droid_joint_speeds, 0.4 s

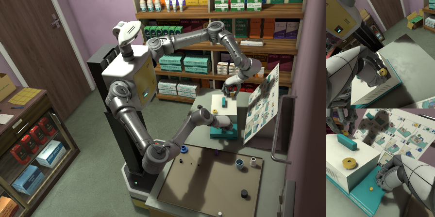R joints 58 51 -79 124 28 -50 81, 566 -27 60, -5 29 -95, 90 43 9, 0, tips 18 46 133, 26 60 136, 6 56 132, -11 44 70. L joints 83 51 -79 92 127 -98 -114, 566 196 127, 0 0 -100, 99 14 0, 25, tips 15 -29 134, 25 -69 134, 6 -72 134, -11 -44 65. Torso joints 665. Base. Camera 832 -1061 1168, -39 65 -65, 91 37 -18

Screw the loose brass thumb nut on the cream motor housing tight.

[0.00, 0.00, 0.00, 0.00, 0.00, 0.00, 0.00, 0.97, 0.000, 0.000, 0.000, 0.000, 0.000, 0.000, 0.000, 0.000, 0.000, 0.000, 0.000, 0.000, -0.08, 0.53, -0.07, 0.43, 0.11, 1.25, 1.53, 0.74, 0.000, 0.000, 0.000, 0.000, -0.007, 0.003, 0.000, -0.002, 0.003, 0.000, 0.000, 0.013, 0.001, 0.000, 0.000, -0.002]
